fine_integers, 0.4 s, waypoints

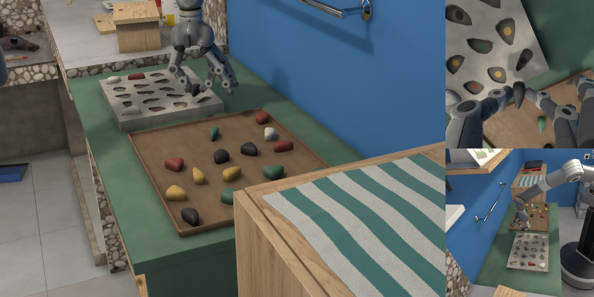R 624 -241 92, -1 0 -100, 29 -96 0, 17, tips 0 -23 175, 30 99 174, 0 17 178, -30 96 176. Base. Camera -622 -1006 628, 78 44 -45, 46 -88 -5
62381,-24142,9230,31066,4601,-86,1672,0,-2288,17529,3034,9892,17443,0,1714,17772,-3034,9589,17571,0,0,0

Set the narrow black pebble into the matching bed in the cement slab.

67367,-23463,7888,31294,-1929,3,181,0,-1629,17281,3034,9506,17598,0,626,17316,-3034,9480,17603,3,0,3
